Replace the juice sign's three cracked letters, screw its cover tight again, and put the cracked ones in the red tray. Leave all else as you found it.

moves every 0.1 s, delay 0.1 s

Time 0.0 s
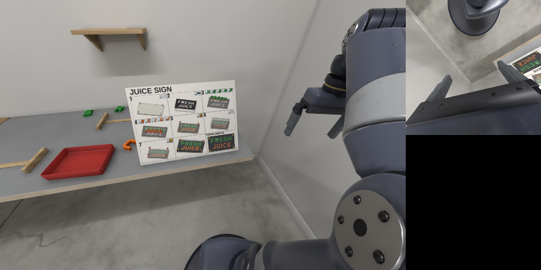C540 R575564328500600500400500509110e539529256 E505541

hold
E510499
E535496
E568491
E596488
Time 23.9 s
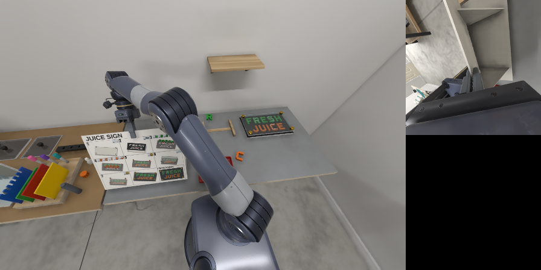C553 R422620339507587450488550586003e481558313 E492552

hold
hold
R502498499
hold
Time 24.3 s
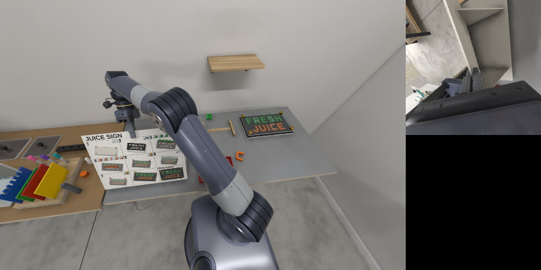C553 R422620339507587451488550586003e481557312 E492552

hold
R501499499
R501500499500500500539
hold
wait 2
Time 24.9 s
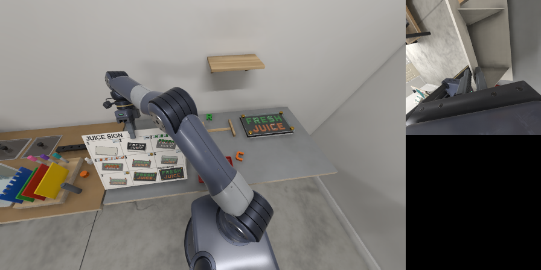C553 R422620339507587451488550586022e481557312 E492552

hold
hold
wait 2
R502498500
R501493503502500501500
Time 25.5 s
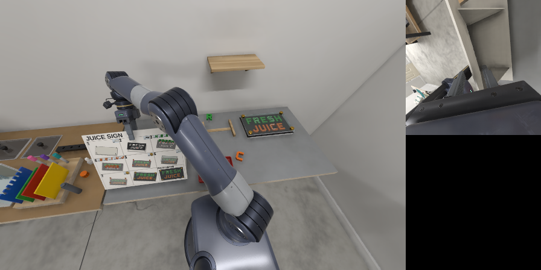C553 R422620339507587451488550586042e481557313 E492552

R500486508505500501500
R501478514509501501500
R505474518511502501500
R521480518509507500500
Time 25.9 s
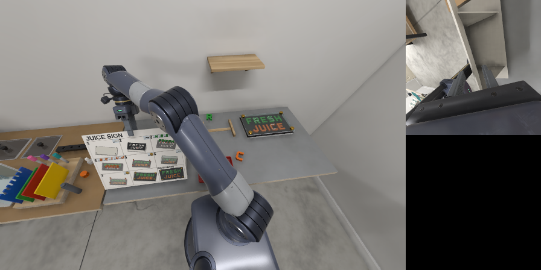C553 R422614344505591459489541591042e483555311 E492552

R537490515507513498500
R546495514506517497500
R548497514506517497500
R549498514505517497500
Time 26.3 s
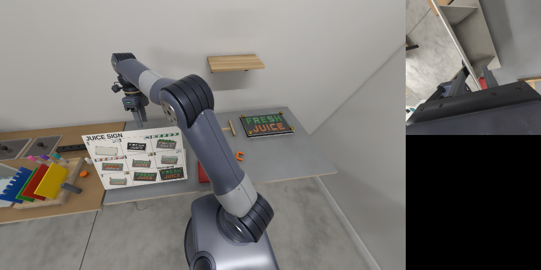C553 R437610351501595469509531595042e496544307 E492552

R550497514505517497500
R550497514506517497500
R549497514506517497500
R550498514505518497500
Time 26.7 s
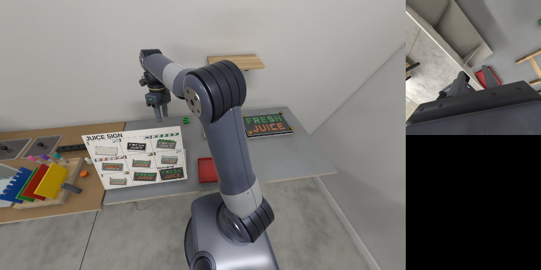C553 R458609358497597477535523591042e509536303 E492552

R549500514505517497500
R549505515506517497500
R548512514506517497500
R545521514505516497500
